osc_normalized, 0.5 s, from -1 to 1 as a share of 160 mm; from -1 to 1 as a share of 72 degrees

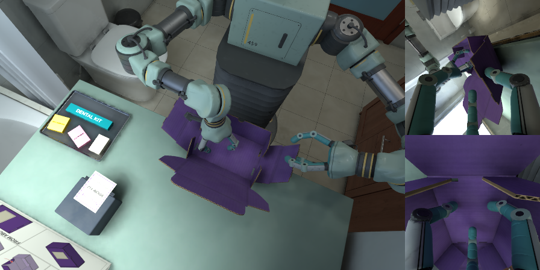R 475 -24 21, 1 18 -98, -84 53 9, 64, tips 0 -40 147, 34 20 146, -34 20 147. L 466 186 134, -4 -85 -53, 3 53 -85, 52, tips 0 35 147, 29 -17 146, -29 -17 146. Base. Camera 770 7 745, -38 -11 -92, -38 93 4

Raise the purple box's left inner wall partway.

[0.000, 0.000, 0.000, 0.000, 0.000, 0.000, -0.07, 0.000, 0.000, 0.000, 0.000, 0.000, 0.000, 0.000, 0.000, 0.000, 0.028, -0.383, 0.114, 0.000, 0.000, 0.000, 0.28, 0.000, -0.006, 0.002, 0.000, 0.000, 0.000, 0.000, 0.000, 0.000, 0.000, 0.000, 0.000]
